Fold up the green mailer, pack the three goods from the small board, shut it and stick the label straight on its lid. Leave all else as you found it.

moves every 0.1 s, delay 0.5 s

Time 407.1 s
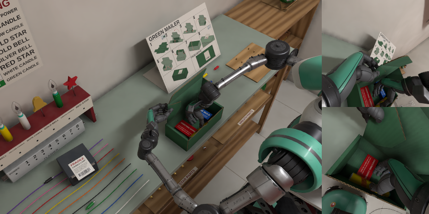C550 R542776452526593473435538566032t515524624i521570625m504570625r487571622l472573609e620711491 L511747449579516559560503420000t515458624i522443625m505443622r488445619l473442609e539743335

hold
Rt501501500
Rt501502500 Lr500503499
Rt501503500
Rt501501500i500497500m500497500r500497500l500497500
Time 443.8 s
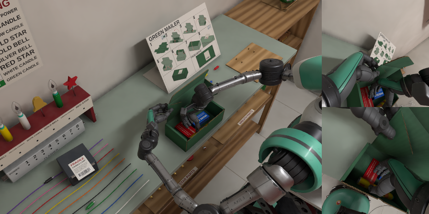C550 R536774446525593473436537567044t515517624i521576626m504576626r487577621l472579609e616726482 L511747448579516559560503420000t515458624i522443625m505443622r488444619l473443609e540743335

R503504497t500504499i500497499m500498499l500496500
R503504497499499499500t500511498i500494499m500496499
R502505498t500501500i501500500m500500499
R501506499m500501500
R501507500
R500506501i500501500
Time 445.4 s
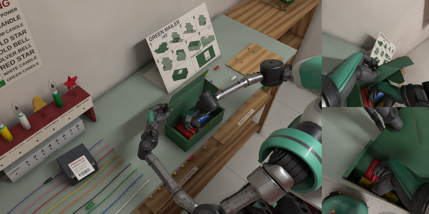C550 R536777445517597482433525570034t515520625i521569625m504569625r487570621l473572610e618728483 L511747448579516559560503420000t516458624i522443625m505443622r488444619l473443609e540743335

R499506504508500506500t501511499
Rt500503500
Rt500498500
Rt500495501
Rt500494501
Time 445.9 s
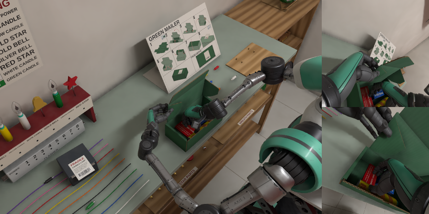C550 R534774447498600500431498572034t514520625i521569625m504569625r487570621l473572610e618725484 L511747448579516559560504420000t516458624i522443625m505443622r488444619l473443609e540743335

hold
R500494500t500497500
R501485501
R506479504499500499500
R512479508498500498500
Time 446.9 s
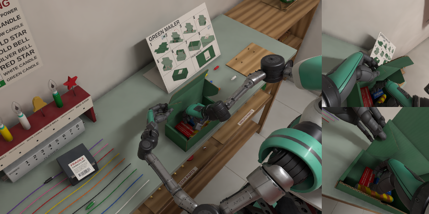C550 R535771448493600507431490572030t515524624i521569625m504569625r487570621l473572610e619724486 L511747448579516559560503420000t516458624i522443625m505443622r488445619l473443609e539743335

R509496505
hold
hold
hold
hold
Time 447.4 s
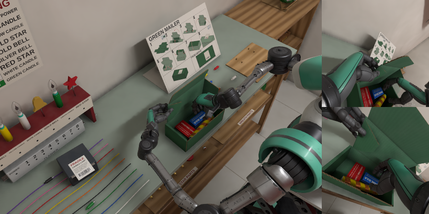C550 R547762456496600504431494572030t515524624i521569625m504569625r487570621l473572610e629721497 L511747449579516559560503420000t516458624i522443625m505443622r488445619l473443609e540743335

Ri500501500
Rt500495501i500507502m500503501r500498499
Rt500483502i501516502m501514502r501484490l501492498
Rt500473501i502529501m501527502r502474473l505475486
Rt500472499i502528498m502530500r503474455l507468467
Rt500478497i501518497m502524498r502487458l505477455
Ri501509497r501497472l501492465
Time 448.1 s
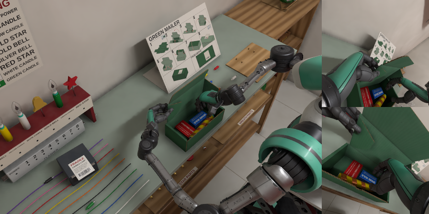C550 R548762457496600504431495572031t515524624i521570625m504570625r487569621l473572610e630721497 L511747449579516559560503420000t516458624i522443625m505443622r488445619l473443609e540743335

Rr500500489l500500482
Rr500500496
hold
Rl500500499
R499500501t500510501i500490501m500494500
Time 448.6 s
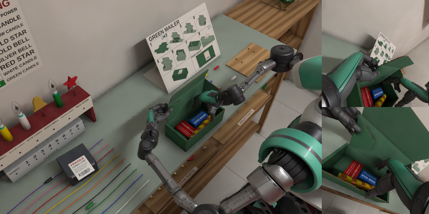C550 R548762457496600504431495572096t515491624i523603625m506603626r490540573l479538570e630721497 L511747449579516559560503420000t516458624i522443625m505443622r488445619l473443609e540743335

R499500502m500489500
R499500503t500509501i500492501m500488500
R499500503t500505500i500495500m500495500
R498500503t500504500
R498500503t500511501i500493501m500497500r500500498l500500498
R497500504t500501500i500499500m500498500r500500499l501500500
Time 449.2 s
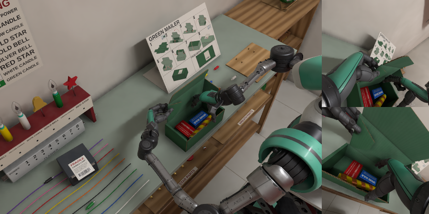C550 R548762457496600504431495572095t515492624i524601625m506603625r490540566l479539560e630721497 L511747448579516559560503420000t516458624i522443625m505443622r488445619l473443609e540743335

R497500504i500501500
R497504504r500500501l500500501
R498512503
R499519502
R500521501e502506499
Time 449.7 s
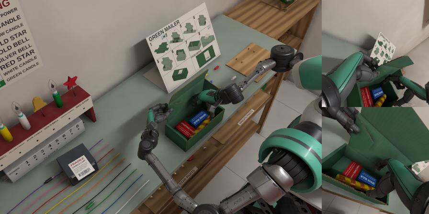C550 R548762459496600504431495572074t515504625i524591626m506594625r490540565l478539559e630721497 L511747449579516559560503420000t516458624i522443625m505443622r488445619l473443609e540743335

R500521501e502505499
R500522500
R501519500t500497500m500501500
R500511500
R500503499t500496500
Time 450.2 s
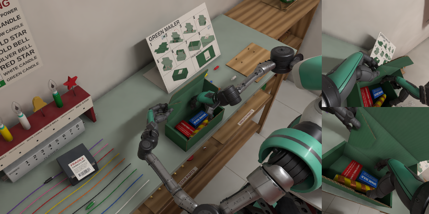C550 R546768460496600504431495572077t515502624i524593625m506593625r490540566l478539560e631723497 L511747449579516559560503420000t516458624i522443625m505443622r488445619l473443609e540743335

Rt500496500m500501500
hold
Rt500496499m500501500
R500504500499500499500t500496499
R500508500499500498500m500501500
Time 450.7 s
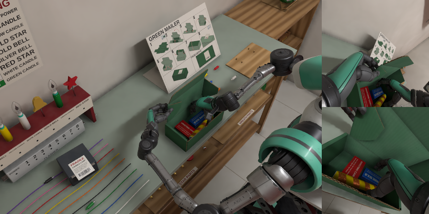C550 R546775460496600504431495572076t515502625i524593625m506593625r490540566l478539560e631726497 L511747449579516559560503420000t516458624i522443625m505443622r488445619l473443609e540743335

R500512500498500498500t500495499
R500512500498500498500
R500512501497500498500m500502499
R500511501498500497500t501494499
R500509501498500498500
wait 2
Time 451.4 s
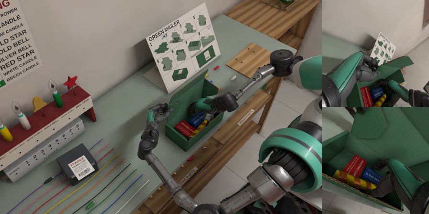C550 R546777460498600502431497572077t515502625i524593625m506593626r490540566l478539560e631727496 L511747448579516559560503420000t516458624i522443625m505443622r488444619l473443609e540743335

Rt501493499
Rt500493499m500503500
Rt500502500i500495500m500495500
Rt500503500
Rt500504500i500495500
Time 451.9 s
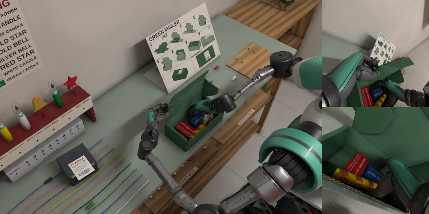C550 R546781460501600499431501572076t515501625i524593625m506593625r490540566l478539560e632728496 L511747448579516559560504420000t516458624i522443625m505443622r488444619l473443609e540743335

R500500500t500503500i500495500m500496500
Rt500503500m500497500
Rt500503500
Rt499500500m500499500
Rt500503500i500498500m500498500r500500499l501500499
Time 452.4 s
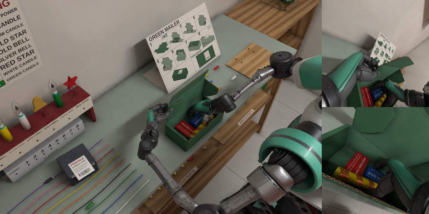C550 R546781460501600499431502572070t515503625i524589625m506589625r490540566l478539560e632729496 L511747449579516559560504420000t516458624i522443625m505443622r488444619l473443609e540743335

Rt500504500i500497500m500497500r500500497l501500497
Rt500505500
Rt500505500i500497500m500496500r500500497
Rt500506500r500500497l500500497
Ri500497500r500500497
Rl500501498
Rr500501498l500501499
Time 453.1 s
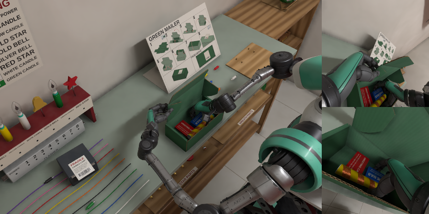C550 R546781460501600498431502572064t515506625i524584625m506586625r490540565l479539559e632729496 L511747448579516559560503420000t516458624i522443625m505443622r488444619l473443609e540743335

Rl500501499
Rl500501499
R501500499r499501499
R502500498
R502500498
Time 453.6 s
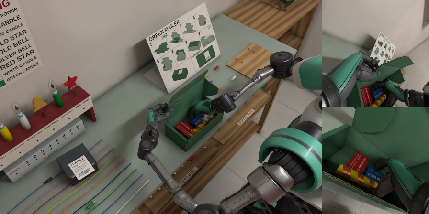C550 R546781460501600498431502572063t515507625i524584625m506585626r490541559l479540554e632729496 L511747449579516559560503420000t516458624i522443625m505443622r488444619l473443609e540743335

R502500498t500502500i500501500m500500499r500500505l500499504
Ri500502500
R501500499t499503500l500499503
R501499499m500498500r500500502l500500502
Rt499503499i499500500r500500502
Rt499503499i499499500l501500502
R500500500m500497500r500499501
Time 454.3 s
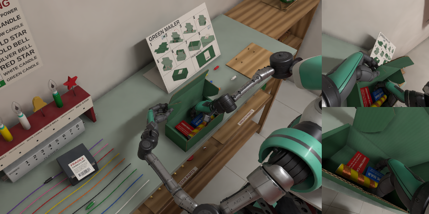C550 R547781459501600498431502572063t515507625i524584625m506585625r490541560l478541554e632729496 L511747449579516559560503420000t516458624i522443625m505443622r488444619l473443609e540743335

Rt499503500r500499501
Rm500496500
Rt499500500i500502500m500499500
Rt500499500m500500501 Lt502471485m500505498
Ri500503500m500501500
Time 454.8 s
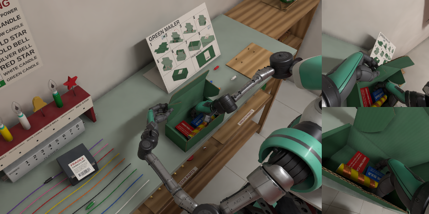C550 R547781459501600498431502572064t515508624i523586625m506587625r490541565l478540558e632729496 L511747449579516559559503420000t516458624i522443625m505443622r488444619l473443609e540743335

Ri500501500
Rt500499501
Rt500498501
hold
Rt500499500m500501500
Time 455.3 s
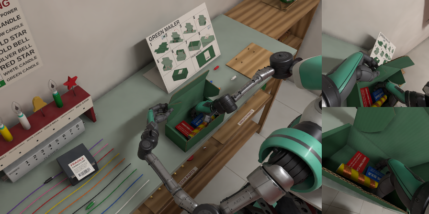C550 R547781459501600498431502572065t515507624i523587625m506587626r490540566l479540559e632729496 L511747449579516559559503420000t516458624i522443625m505443622r488444619l473443609e540743335

R500499500
R500496500
R500492500t500499500i500499500m500499500
R500489500t500504500i500497500m500497500r500500499l500500499
R500489500t501509500i500495500m500495499r500500497l500500497e498493502
